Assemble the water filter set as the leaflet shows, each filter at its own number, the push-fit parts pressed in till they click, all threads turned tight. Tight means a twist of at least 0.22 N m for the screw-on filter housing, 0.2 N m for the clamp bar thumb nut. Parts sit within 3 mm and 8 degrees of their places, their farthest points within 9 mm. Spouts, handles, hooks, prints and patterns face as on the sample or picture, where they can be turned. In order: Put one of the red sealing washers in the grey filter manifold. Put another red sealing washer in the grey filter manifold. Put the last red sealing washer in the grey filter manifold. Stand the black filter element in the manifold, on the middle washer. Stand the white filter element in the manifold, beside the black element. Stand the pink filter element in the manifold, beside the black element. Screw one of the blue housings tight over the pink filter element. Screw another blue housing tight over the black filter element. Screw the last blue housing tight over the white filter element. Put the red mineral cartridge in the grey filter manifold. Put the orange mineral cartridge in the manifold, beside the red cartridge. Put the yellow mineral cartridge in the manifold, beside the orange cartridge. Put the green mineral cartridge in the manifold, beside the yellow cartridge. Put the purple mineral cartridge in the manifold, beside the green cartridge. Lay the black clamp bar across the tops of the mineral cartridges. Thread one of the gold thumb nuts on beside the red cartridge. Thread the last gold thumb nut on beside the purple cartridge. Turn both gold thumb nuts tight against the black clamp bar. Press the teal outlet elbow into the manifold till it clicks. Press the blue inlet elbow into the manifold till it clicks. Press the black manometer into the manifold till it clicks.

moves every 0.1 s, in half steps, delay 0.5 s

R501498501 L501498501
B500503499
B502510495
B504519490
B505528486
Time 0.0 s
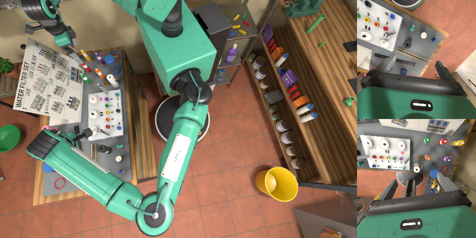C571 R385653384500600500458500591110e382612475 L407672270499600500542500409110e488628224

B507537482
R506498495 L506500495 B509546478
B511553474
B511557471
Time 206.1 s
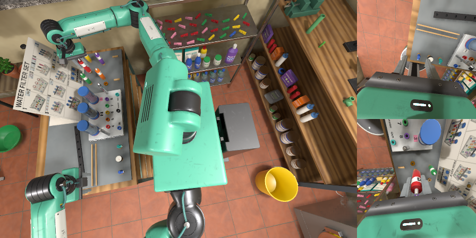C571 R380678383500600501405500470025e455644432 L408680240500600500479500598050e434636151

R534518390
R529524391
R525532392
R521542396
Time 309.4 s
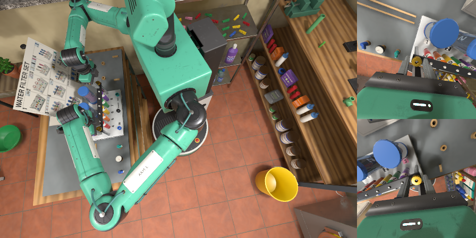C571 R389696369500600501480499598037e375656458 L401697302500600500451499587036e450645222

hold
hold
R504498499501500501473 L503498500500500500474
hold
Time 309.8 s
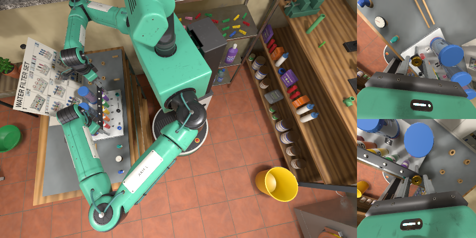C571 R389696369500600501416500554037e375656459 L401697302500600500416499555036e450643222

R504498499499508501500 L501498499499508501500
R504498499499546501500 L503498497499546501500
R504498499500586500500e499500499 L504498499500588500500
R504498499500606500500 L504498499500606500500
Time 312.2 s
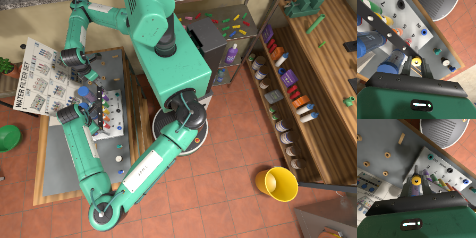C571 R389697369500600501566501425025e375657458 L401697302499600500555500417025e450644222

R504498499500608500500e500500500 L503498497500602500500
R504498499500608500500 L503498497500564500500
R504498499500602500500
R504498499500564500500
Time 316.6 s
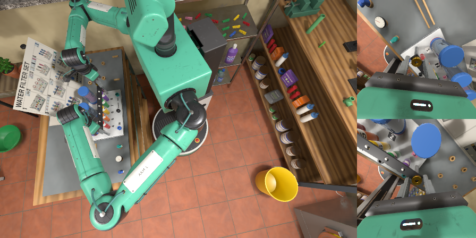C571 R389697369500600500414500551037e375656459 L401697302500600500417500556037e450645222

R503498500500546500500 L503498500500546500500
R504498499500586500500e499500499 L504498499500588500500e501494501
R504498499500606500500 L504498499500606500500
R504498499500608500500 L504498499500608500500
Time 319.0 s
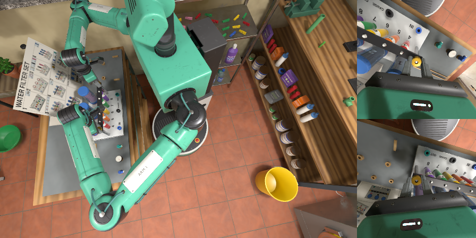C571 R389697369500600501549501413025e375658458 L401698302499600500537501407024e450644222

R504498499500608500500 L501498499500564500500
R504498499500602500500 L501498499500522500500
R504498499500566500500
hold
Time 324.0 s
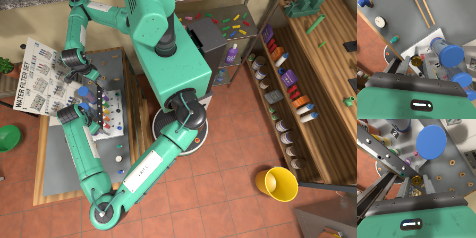C571 R389697369500600500411500546036e375656459 L401697302500600500417500556037e450645223

R504498499500508500500 L504498499500508500500
R504498499500546500500 L504498499500544500500e499492501
R504498499500586500500 L504500499500584500500
R504498499500604500500 L504500499500602500500
R504498499500608500500e499498499 L504500499500606500500
R504498499500610500500 L504500499500608500500
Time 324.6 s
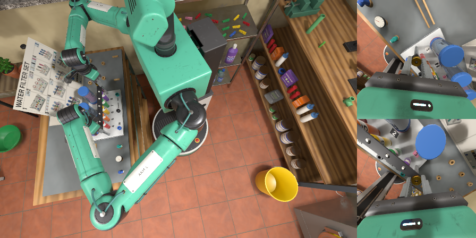C571 R389697369500600501411500546026e375656459 L401697302500600500417500556026e450645222

R504498499500608500500 L504500499500606500500
R503498500500610500500 L504500499500606500500
R503498500500612500500 L504500499500608500500
R503498500500610500500e500498500 L504500499500608500500e500494500
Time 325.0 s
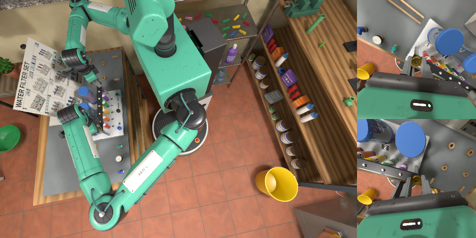C571 R389697369500600500447500585026e375657459 L401697302500600500456500590025e450644222

R503498500500610500500 L504500499500608500500
R503498500500608500500 L504500499500606500500
R504498502500610500500 L503500497500608500500
R504498502500610500500 L503500497500606500500
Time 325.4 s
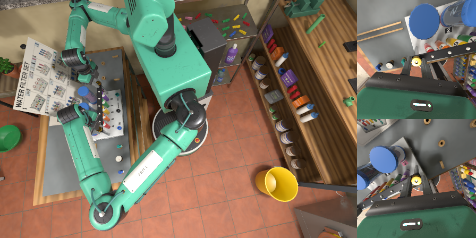C571 R389697369500600500526500596026e375657458 L401698302499600500534500594025e450644222

R504498502500610500500e500500500 L503500497500608500500
R506498500500610500500 L503500497500608500500
R506498500500610500500 L503500497500606500500
R506498500500610500500 L503500497500606500500
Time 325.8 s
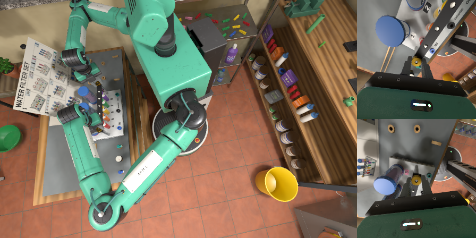C571 R389697369500600501589500546026e375657458 L401698302499600500591501541025e450643223

R506498500500610500500e499498499 L503500497500608500500
R506498500500610500500 L503500497500608500500e500498500
R506498500500610500500 L503500497500608500500
R506498500500608500500 L501500499500606500500
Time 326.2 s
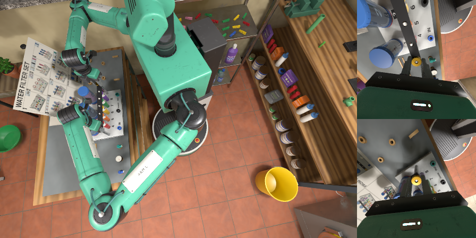C571 R389697369500600501590501457026e375658458 L401698302499600500589501454025e450644222

R506498500500608500500 L501500499500602500500
R506498500500610500500 L501500499500580500500
R506498500500612500500 L501500499500556500500
R506498500500608500500e499498499 L504500499499538501500
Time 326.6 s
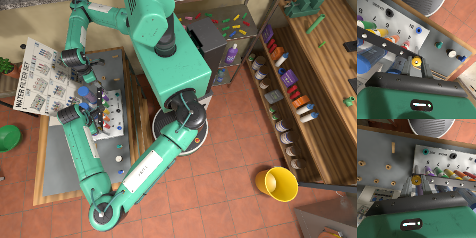C571 R389697369500600501540501408026e375658458 L401698302499600500538500407025e450643222

R506498500500602500500 L504500499499528501500
R504498499500564500500 L504498499500520500500
R504498499500524500500 L504498499500516500500
hold
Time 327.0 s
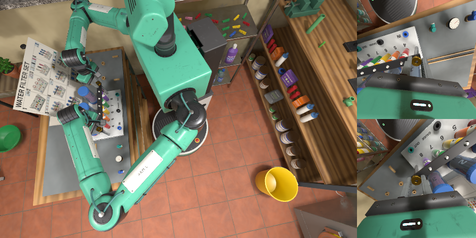C571 R389697369500600501460501408026e375659458 L401698302500600500468500405025e450643222

hold
R504498499500500500511
hold
R504498499
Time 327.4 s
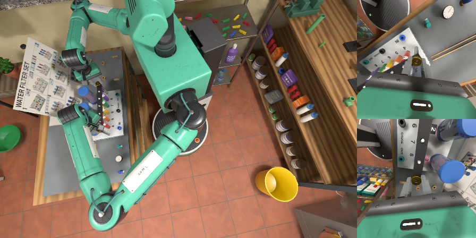C571 R389698369500600501411500455026e375659458 L401698302499600500447500415024e450644222

hold
R504498499500492500500 L504498499500502500500
R504498499499454501500
R503498500499412501500
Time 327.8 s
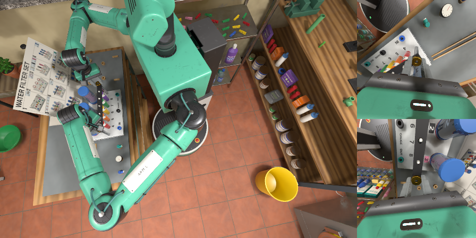C571 R389698369500600501410501456036e375659458 L401698302499600500445500416024e450644222

R503498500500394500500
R501498499500390500500
R503498497501390501500
R504498499501390501500e496490496
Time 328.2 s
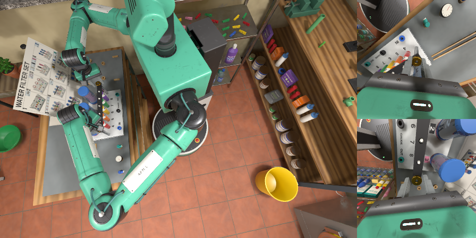C571 R390698369500600501414501450037e375659458 L401698302499600500445500417024e450644222

R504498499500392500500
R503498500500390500500
R501498499500390500500
R503498497500390500500
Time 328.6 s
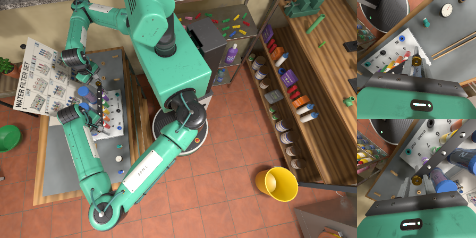C571 R389698369500600500464500407037e375659458 L401698302499600500445500417024e450644222

R504498499500390500500
R503496500499390501500
R503496500500390500500
R504498499500390500500e499494499
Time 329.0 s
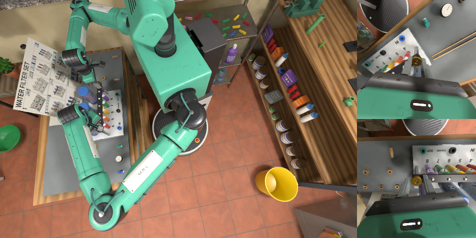C571 R389698369500600501553501415037e375658458 L401698302499600500445500417024e450644222

R504498499500392500500
R503498500500390500500
R503500500500392500500
R503498497500390500500
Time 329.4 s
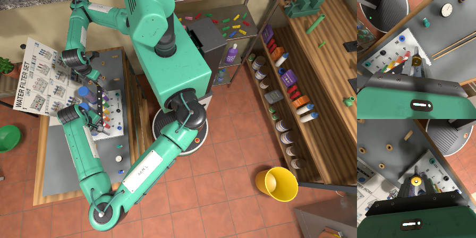C571 R389698369500600501596500471037e375658458 L401698302499600500445500417024e450644222

R504498499500390500500
R503498500500390500500e499492499
R503498500500392500500 Le500494500
R503498500500390500500
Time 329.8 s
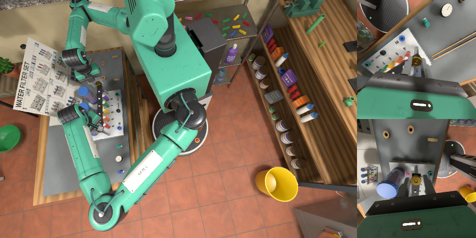C571 R389697369500600501580500559037e375657459 L401698302499600500445500417024e450644222

R503498497500390500500
R503498497501392501500
R503498500500390503500
R503498500500398500500
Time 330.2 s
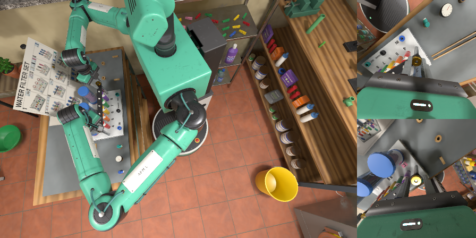C571 R389698369500600501511499599037e375656459 L401698302499600500445500417024e450643222

R503498500500436500500
hold
hold
R504496499500500500500
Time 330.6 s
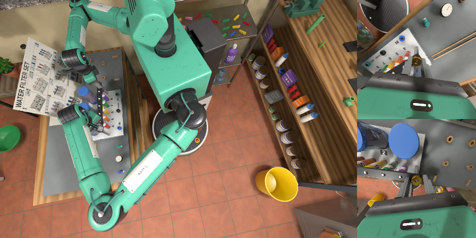C571 R389698369500600501443499582037e375656458 L401698302499600500445500417024e450643222

hold
R504498499500500500473
hold
R503498497
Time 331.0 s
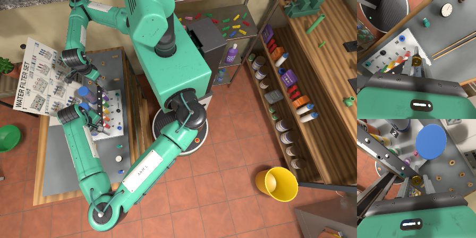C571 R389698369500600500411500546037e375656459 L401698302499600500445500417024e450643222

hold
R504498499500508500500
R504498499500544500500
R504498499500584500500e499496496
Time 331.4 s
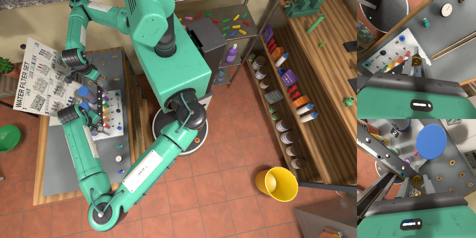C571 R390697369500600500411500546033e375656459 L401698302499600500445500417024e450643222

R504498499500602500500
R504498499500606500500
R504498499500606500500
R504498499500606500500
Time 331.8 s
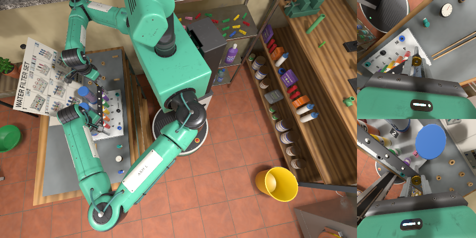C571 R389698369500600500412500548025e375656459 L401698302499600500445500417024e450643222

R504498499500606500500e499500499
R504498499500606500500
R504498499500608500500
R504498499500608500500
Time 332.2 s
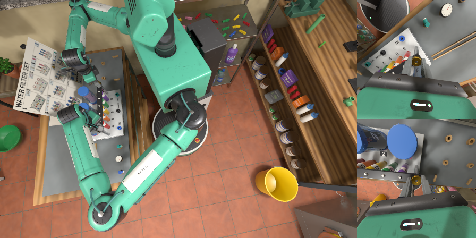C571 R389698369500600501473499596025e375657459 L401698302499600500445500417024e450643222

R503498500500606500500
R503498500500606500500e500498500
R504498499500606500500
R506498500500606500500
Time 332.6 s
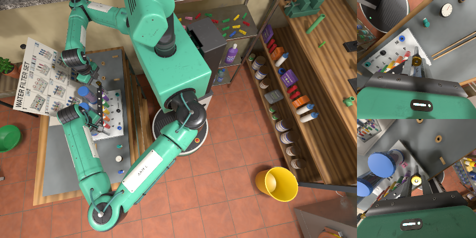C571 R389698369500600501550500587025e375657458 L401698302499600500445500417024e450643222

R506498500500606500500
R506498500500608500500
R506498500500606500500e499498499
R506498500500606500500
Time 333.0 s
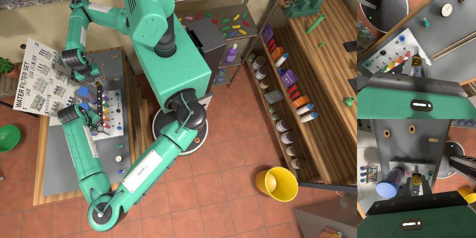C571 R389698369500600501594500534025e375657458 L401698302499600500445500417024e450643222

R506498500500608500500
R506498500500606500500
R506498500500606500500
R507498499500608500500
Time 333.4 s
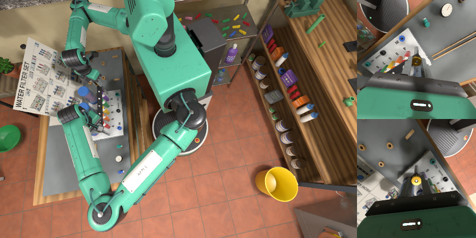C571 R389698369500600501590500456025e375658458 L401698302499600500445500417024e450642222

R507498499500606500500e499500499
R507498499500600500500
R507498499500580500500
R504498499500556500500
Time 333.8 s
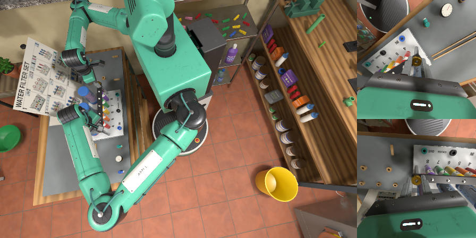C571 R389698369500600501532501405025e375659458 L401698302499600500445500417024e450643222

R503498500500538500500
R503498500500528500500
R503498500500522500500
R503498500500518500500
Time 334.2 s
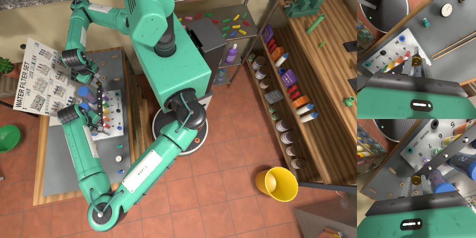C571 R389698369500600501456501410025e375659458 L401698302499600500445500417024e450643222

hold
hold
L504498499500508500500
L504498499500514500500
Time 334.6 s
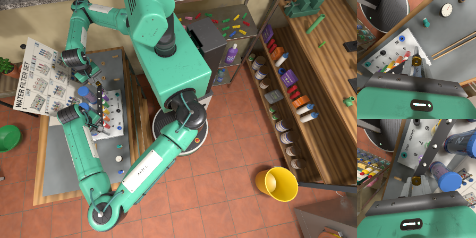C571 R389698369500600500430500428024e375660458 L401698302499600500444500417024e450643222

hold
hold
R503498500500502500513 L504498499500504500513
hold
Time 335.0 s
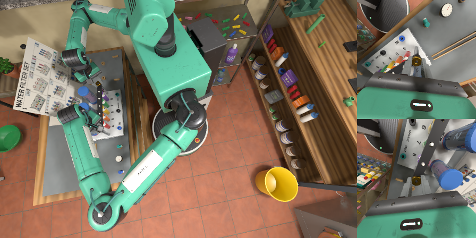C571 R389698369500600500425500433024e375660458 L401698302499600500444500417024e450643222

hold
L501500499
R503496500 L501496499
R500484500 L503482497500498500500
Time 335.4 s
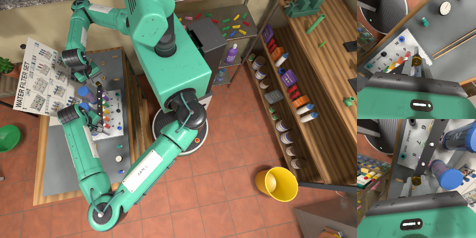C571 R389698369500600500425500434024e375660458 L401698302499600500441500419024e450643222

R496470498500502500500 L507468496500494500500
R479456497500504500500 L515460490500484500500
R459446496501508501500 L524462479500472500500
R434448495501512501500 L535484467500456500500
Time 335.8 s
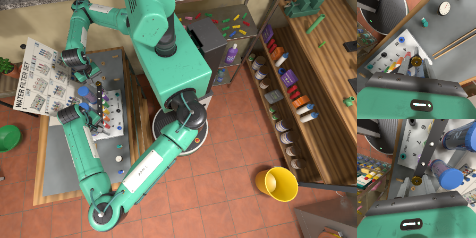C571 R390698369500600500425500434037e375660458 L401698302499600500440500420037e450643222

R415458492500516500500e493470495 L542512457500442500497
R404468491500518500500e492468491 L547542453500436500500
R400474490500520500500 L548562455500436500500
R410484492500518503500 L542578460500446500500
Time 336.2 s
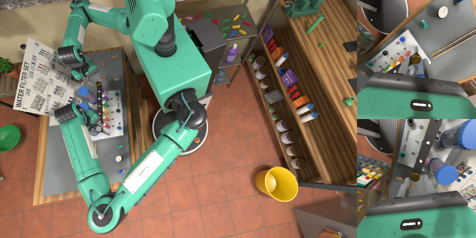C571 R386691369500600500423500436037e374656457 L403691300500600500447500415037e453639220

R425492494500514503500 L533584468500458500500
R449496497500510503500 L522580480500470500500
R472498498 L515568490500482500500
R489500499500502500500 L507546496
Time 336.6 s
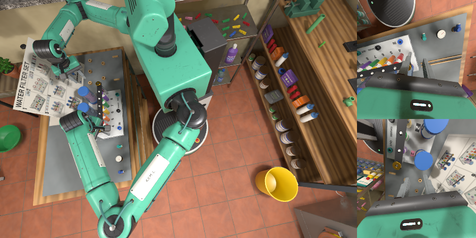C571 R370683368500600500417501444037e373651457 L410694292499600500481500402034e461641214

R499500501 L504528499500498500500
L503510500
L503502500
hold
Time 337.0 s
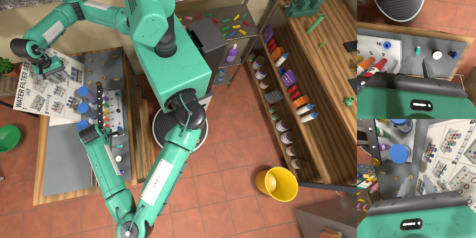C571 R353680366500600500411500454037e371650453 L417712285500600500514500401034e471651209

hold
L501522499e497504503
L500542500
L501540501
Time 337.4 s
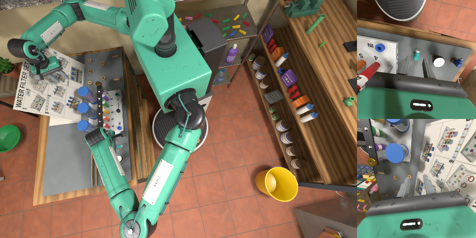C571 R351681366500600500411500454037e371650453 L418719285500600500518500402034e472655209

L503526500
L503512500
hold
hold
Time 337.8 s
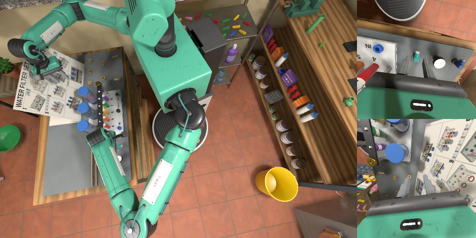C571 R351681366500600500411500454037e371650453 L418722285500600500518500402034e472655209

L501498499500500500473
hold
hold
hold
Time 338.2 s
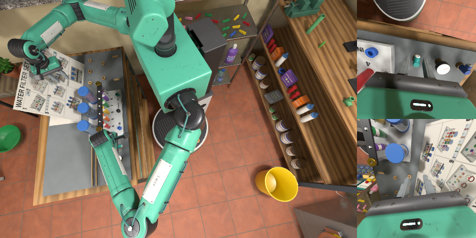C571 R351681366500600500411500454037e371650453 L418727285500600500518500402034e471658210

L501490501
L501474501
L501456504
L502446509
L500446524
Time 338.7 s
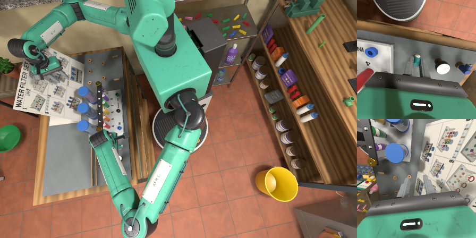C571 R351681366500600500411500454037e371650453 L418727285500600500518500402016e471658210

L496454544
L492466566
L488472586
L487478600
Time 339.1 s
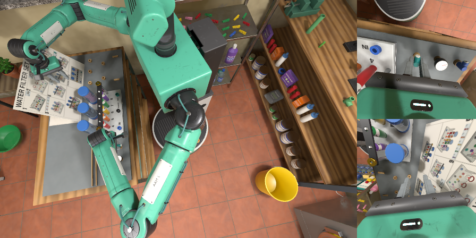C571 R351681366500600500411500454037e371650453 L417722285500600500518500402016e471655209

L487482603
L488484604e416496577
L487488603
L485492604
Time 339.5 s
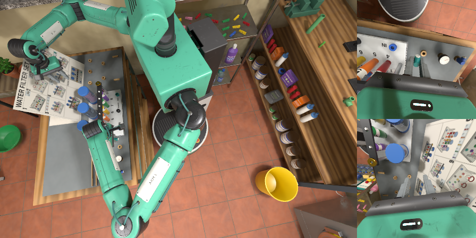C571 R351681366500600500411500454037e371650453 L416713294500600500518500402016e463652213

L487494603
L488498604
L487500603
L487506600
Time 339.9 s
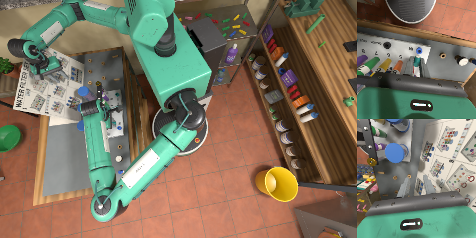C571 R351681366500600500411500454037e371650453 L413709319500600500518500402016e440651233

L488510596500500503500
L491518583
L495524563
L498524540
